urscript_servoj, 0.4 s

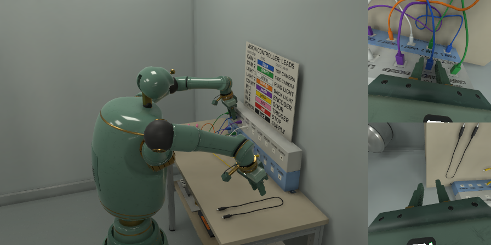R joints 32 132 -29 127 135 -47 10, 409 -429 1017, 41 10 -91, -24 97 0, 31. L joints 110 49 -94 80 114 -95 60, 642 337 958, 28 1 -96, 0 100 1, 29. Torso joints 237. Base. Camera -135 -1414 1766, 25 88 -40, 96 -28 -3
servoj([0.5605, 2.3004, -0.4978, 2.2182, 2.3557, -0.8255, 0.1745]) # right
rq_move(184) # right
servoj([1.9163, 0.8552, -1.6352, 1.3984, 1.9869, -1.6512, 1.0481]) # left
rq_move(188) # left
set_torso([0.237])
set_base([0.000, 0.000, 0.0000])

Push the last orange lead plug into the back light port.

servoj([0.5612, 2.3010, -0.4981, 2.2191, 2.3555, -0.8251, 0.1748]) # right
servoj([2.0076, 0.9571, -1.6716, 1.5914, 2.0193, -1.7398, 1.3126]) # left
set_base([0.000, 0.000, -0.0002])
